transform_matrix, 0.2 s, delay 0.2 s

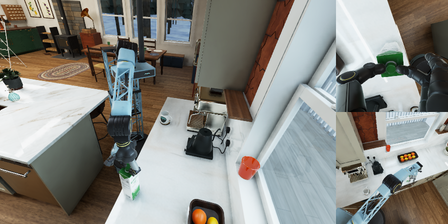R 910 -318 226, 1 -1 -100, -94 -34 -1, 25, tips 0 -28 157, 30 95 176, 0 21 158, -30 96 176. Camera 1398 -421 897, -69 46 -56, 53 85 4
matrix: 0.337 -0.941 0.009 0.910 -0.941 -0.337 -0.005 -0.318 0.008 -0.007 -1.000 0.226; gripper: 0.025; thumb: 0.000 -0.028 0.157; index: 0.030 0.095 0.176; middle: 0.000 0.021 0.158; ring: -0.030 0.096 0.176

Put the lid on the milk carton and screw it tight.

matrix: 0.336 -0.940 0.054 0.895 -0.941 -0.337 -0.021 -0.312 0.039 -0.044 -0.998 0.271; gripper: 0.056; thumb: 0.000 -0.043 0.166; index: 0.030 0.118 0.162; middle: 0.000 0.039 0.166; ring: -0.030 0.118 0.162
